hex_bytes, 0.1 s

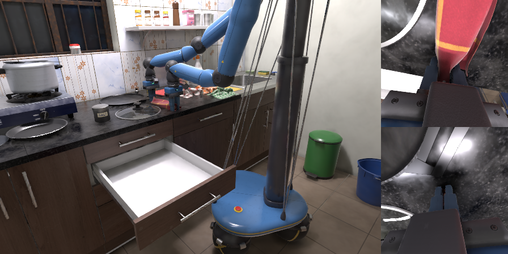R -259 365 1410, -1 100 0, 75 1 66, 6. L -101 369 1214, 0 100 0, 73 0 69, 26. Base. Camera 1182, -1 37 93, 100 4 0

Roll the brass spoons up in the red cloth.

800800800800800800FFF800800800800800800D4E800800800
